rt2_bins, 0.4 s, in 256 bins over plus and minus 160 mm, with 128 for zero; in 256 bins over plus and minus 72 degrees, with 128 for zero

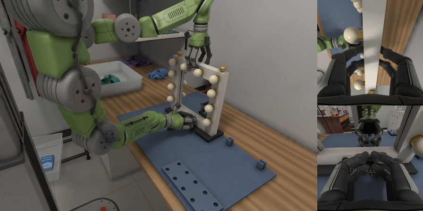R 611 -32 843, 95 5 -30, 6 -100 0, 4, tips 18 -10 146, 18 10 146, -18 9 146, -18 -9 146. L 647 4 1106, 5 0 -100, 100 5 5, 28, tips 19 25 145, 18 -19 144, -18 -19 144, -18 25 146. Base. Camera 41 -646 1391, 46 74 -50, 86 -52 2

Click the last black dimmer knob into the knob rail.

0 128 128 128 128 128 128 246 128 128 128 128 128 128 128 129 128 128 127 128 128 128 128 128 128 128 189 128 140 130 128 113 133 128 114 133 128 144 133 128 128 128
